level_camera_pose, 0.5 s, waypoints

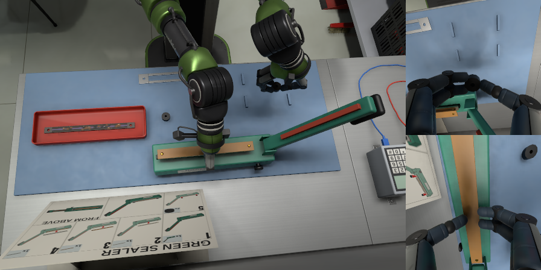R 59 799 229, 0 100 0, -11 0 99, 16, tips 0 -18 129, 12 15 131, -12 15 131. L 248 748 389, -1 100 1, 99 1 -13, 16, tips 0 18 129, 12 -16 130, -12 -15 130. Base. Camera 1756, 6 95 32, 100 -6 0
R515700307500600500489500599016t500500500i500500500m500500500 L562687347499600501599501487016t500500500i500500500m500500500 B500500500

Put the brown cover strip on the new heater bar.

R515703307500600500488500599000t500511493i500491495m500491495 L562687347500600500599500487001t500493497i500507497m500505498 B500501500
